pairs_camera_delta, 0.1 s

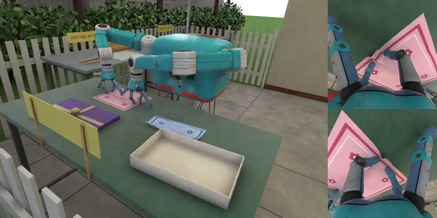R -317 -106 1243, -1 90 43, 54 -36 76, 23, tips 0 -20 123, 92 0 112, 0 17 124, -96 0 108. L -149 -40 1129, -9 88 46, -54 35 -77, 33, tips 0 12 123, 96 0 109, 0 -34 123, -96 0 108. Base. Camera 1284, 5 -90 -44

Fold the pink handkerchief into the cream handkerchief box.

R: position x=-1 y=+2 z=+0 rotation rx=-0.2 ry=+0.0 rz=+0.2 grip=-22 thumb thumb_x=+0 thumb_y=+12 thumb_z=-5 index index_x=+0 index_y=+0 index_z=+0 middle middle_x=+0 middle_y=-15 middle_z=-8 ring ring_x=+5 ring_y=+0 ring_z=+4 | L: position x=+0 y=+1 z=+1 rotation rx=+0.0 ry=+0.1 rz=-0.1 grip=-3 thumb thumb_x=+0 thumb_y=-4 thumb_z=+0 index index_x=+0 index_y=+0 index_z=+0 middle middle_x=+0 middle_y=-1 middle_z=+1 ring ring_x=+0 ring_y=+0 ring_z=+0 | base forward=+0 left=+0 turn_left=+0.0
